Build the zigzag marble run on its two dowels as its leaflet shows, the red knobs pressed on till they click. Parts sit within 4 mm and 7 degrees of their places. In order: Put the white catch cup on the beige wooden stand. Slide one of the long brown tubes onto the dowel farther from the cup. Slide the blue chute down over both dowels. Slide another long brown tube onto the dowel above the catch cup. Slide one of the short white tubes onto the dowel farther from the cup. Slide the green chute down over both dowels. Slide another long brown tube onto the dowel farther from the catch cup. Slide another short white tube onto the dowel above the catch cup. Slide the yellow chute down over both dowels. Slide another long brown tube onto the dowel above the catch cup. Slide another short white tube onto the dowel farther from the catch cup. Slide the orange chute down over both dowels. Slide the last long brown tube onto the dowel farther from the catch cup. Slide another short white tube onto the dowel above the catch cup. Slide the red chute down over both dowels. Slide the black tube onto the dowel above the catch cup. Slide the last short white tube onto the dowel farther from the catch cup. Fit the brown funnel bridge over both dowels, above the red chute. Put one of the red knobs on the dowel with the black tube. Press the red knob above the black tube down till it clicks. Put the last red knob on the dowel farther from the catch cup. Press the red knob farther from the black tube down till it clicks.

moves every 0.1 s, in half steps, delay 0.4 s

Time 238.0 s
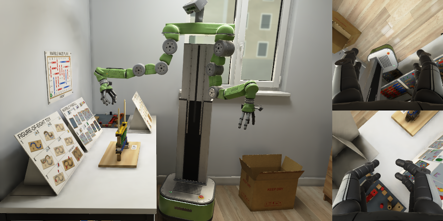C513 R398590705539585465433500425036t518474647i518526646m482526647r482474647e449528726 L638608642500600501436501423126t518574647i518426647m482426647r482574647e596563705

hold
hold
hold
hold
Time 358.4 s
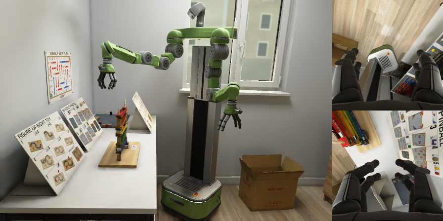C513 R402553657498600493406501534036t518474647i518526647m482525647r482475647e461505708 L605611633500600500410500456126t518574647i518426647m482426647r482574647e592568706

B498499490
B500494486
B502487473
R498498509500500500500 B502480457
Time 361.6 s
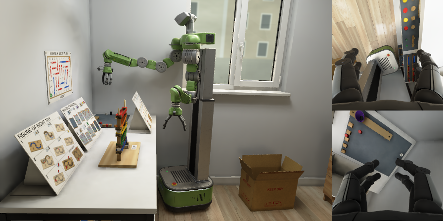C513 R369567802495600496444501583036t518474647i518526647m482525647r482475647e449515811 L519624663500600500402500518126t518574647i518426647m482426647r482574647e552578730

R503542500e497544500 L502544499e499546498
R503542500e497544500 L500542500e499546498
R503542500e497544500 L501542502e499546498
R503544500e497544500 L503546500e500546500
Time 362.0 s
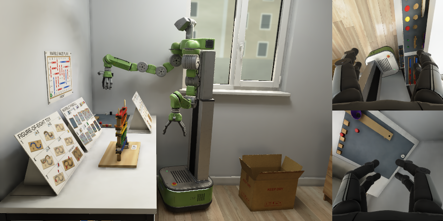C513 R369576802494600496444501583036t518474647i518526647m482525647r482475647e449526811 L519634663500600500402500518126t518574647i518426647m482426647r482574647e552588730

R503546500e497544500 L503546500e500546500
R503544500e497544500 L503544500e499546498
R503544500e497544500 L500544500e499546498
R503540500e497544500 L500542500e499546498
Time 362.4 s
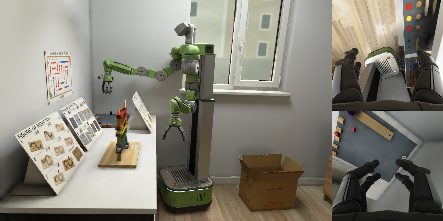C513 R369586802495600495444501583036t518474647i518526647m482525647r482475647e449535811 L519643663500600500402500518126t518574647i518426647m482426647r482574647e552598730

R503540500e497542500 L501542502e499546498
R503536500e497540500 L503536500e499544498
R503526500e497532500 L503528500e499536496
R503514500 L502516499e499522496
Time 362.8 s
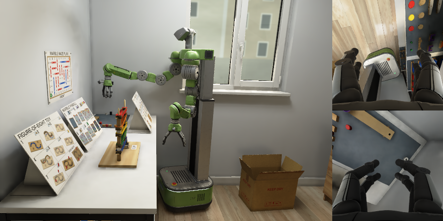C513 R369596802495600496444501583036t518474647i518526647m482525647r482475647e449545811 L519653663500600500402500518126t518574647i518426647m482426647r482574647e552608730

hold
R503500500
hold
hold
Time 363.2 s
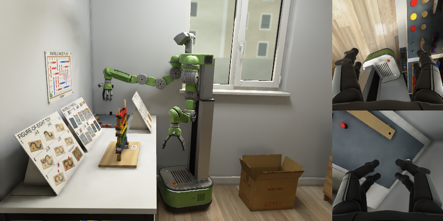C513 R369602802494600495444501583036t518474647i518526647m482525647r482475647e449553811 L519660663500600500402500518126t518574647i518426647m482426647r482574647e552616730

R505506506500494500500
R509512511500488500500
R513522520498480501500
R517530528498472501500
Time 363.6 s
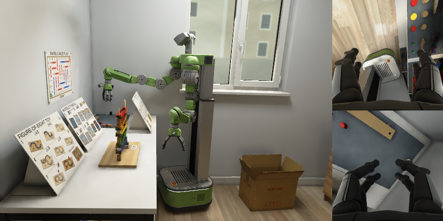C513 R369603802494600495444501583036t518474647i518526647m482525647r482475647e448554811 L519660663500600500402500518126t518574647i518426647m482426647r482574647e552617730

R519536534500466500500
R519536531500464500500
R519532528500464500500
R518530526500464500500
